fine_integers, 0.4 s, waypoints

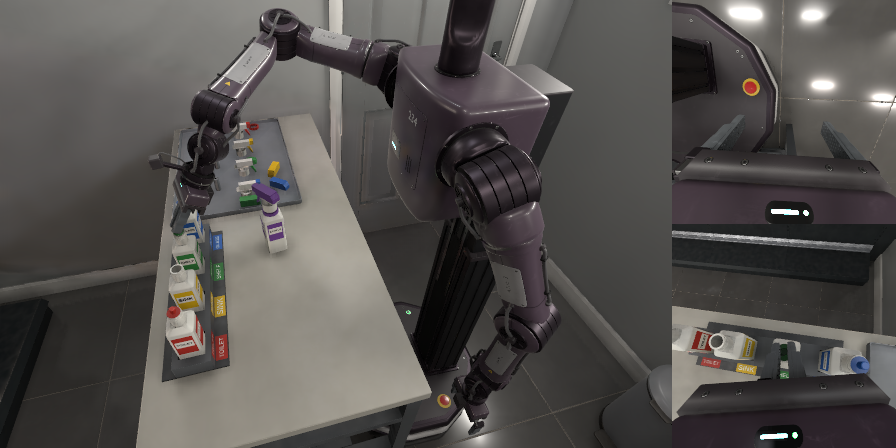R 639 -62 1037, 53 16 -83, 28 -96 -1, 10. L -58 281 445, -1 0 -100, 0 100 0, 110. Base. Camera 402 613 1625, -14 -71 -69, -98 20 0
63889,-6183,103669,-28920,-4106,-8789,963,-5850,28069,44513,-9,-31286,48,11000,0,0,0

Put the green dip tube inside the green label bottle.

63873,-6172,103246,-28972,-4022,-8934,2763,-5844,28012,44535,-8,-31286,60,11000,-3,44,2
